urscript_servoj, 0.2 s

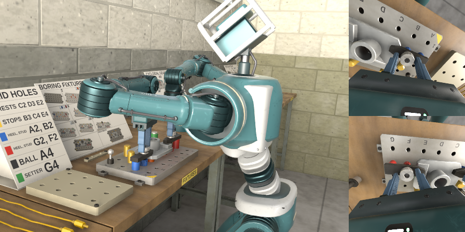R joints 110 27 -95 126 -73 83 79, 302 -53 104, 0 -1 -100, -30 95 -1, 44. L joints 101 48 -90 135 101 -90 -82, 303 146 90, 0 0 -100, -19 98 0, 44. Torso joints 333. Base. Camera -266 1133 431, 42 -89 -20, -90 -44 6
servoj([1.9181, 0.4668, -1.6644, 2.1916, -1.2796, 1.4515, 1.3849]) # right
rq_move(152) # right
servoj([1.7699, 0.8311, -1.5742, 2.3575, 1.7646, -1.5789, -1.4256]) # left
rq_move(153) # left
set_torso([0.333])
set_base([0.000, 0.000, 0.0000])

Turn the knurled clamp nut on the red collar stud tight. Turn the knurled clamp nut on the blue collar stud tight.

servoj([1.8662, 0.4699, -1.6158, 2.1943, -1.3066, 1.4963, 0.8962]) # right
servoj([1.7916, 0.8293, -1.5961, 2.3560, 1.7726, -1.5659, -0.9231]) # left
